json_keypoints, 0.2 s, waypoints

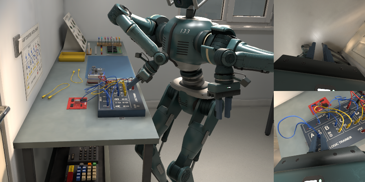R 349 -60 136, 46 -52 -72, -74 -67 1, 10. L 329 463 180, 4 17 -99, 97 -26 -1, 26. Base. Camera 1180 988 628, -60 -72 -36, -78 63 4
{"right": {"points": [294.3, 2.8, 222.7, 360.4, -49.7, 136.1, 338.3, -69.5, 136.3]}, "left": {"points": [324.6, 443.2, 297.8, 351.7, 457.4, 179.5, 306.9, 469.3, 179.7]}, "base": [0.0, 0.0, 0.000]}

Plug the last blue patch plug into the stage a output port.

{"right": {"points": [306.0, -16.1, 180.8, 371.6, -72.2, 96.9, 357.0, -85.9, 97.0]}, "left": {"points": [325.4, 443.2, 297.7, 352.5, 457.3, 179.4, 307.7, 469.2, 179.6]}}
